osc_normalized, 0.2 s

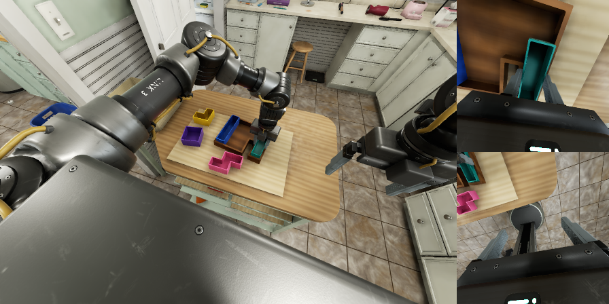R 342 -181 327, 0 0 -100, 0 -100 0, 110. L 554 51 59, 1 0 -100, -7 -100 0, 42. Base. Head 23 57. Camera 115 27 633, 50 21 -84, 39 -92 0

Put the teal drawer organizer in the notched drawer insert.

[0.000, 0.000, 0.000, 0.000, 0.000, 0.000, -1.00, 0.000, 0.000, 0.000, 0.000, 0.000, 0.000, -0.03, 0.000, 0.000, 0.000, 0.000, 0.000]
